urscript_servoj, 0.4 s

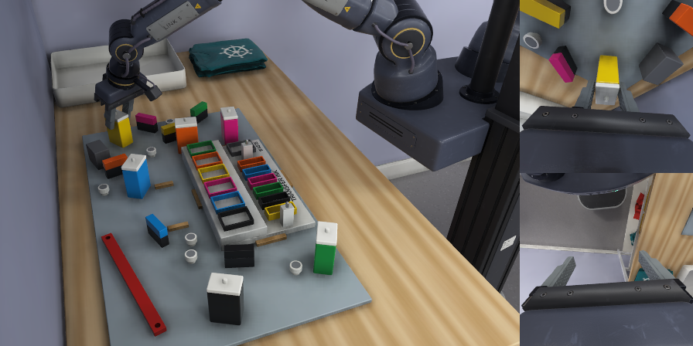R joints -57 19 -6 91 -10 86 53, 308 26 382, 0 0 -100, 0 100 0, 110. L joints 62 45 -3 58 11 44 -48, 374 752 75, 32 15 -93, -42 91 0, 39. Torso joints 563. Base. Camera -651 952 644, 70 -40 -59, -50 -87 0
servoj([-0.9964, 0.3284, -0.1087, 1.5855, -0.1830, 1.5062, 0.9260]) # right
rq_move(0) # right
servoj([1.0834, 0.7878, -0.0608, 1.0066, 0.1924, 0.7636, -0.8446]) # left
rq_move(166) # left
set_torso([0.563])
set_base([0.000, 0.000, 0.0000])

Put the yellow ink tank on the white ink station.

servoj([-0.9963, 0.3278, -0.1088, 1.5863, -0.1830, 1.5059, 0.9259]) # right
servoj([1.0810, 0.7707, -0.0623, 1.0160, 0.1909, 0.7705, -0.8420]) # left
rq_move(193) # left
set_base([0.000, 0.000, -0.0003])
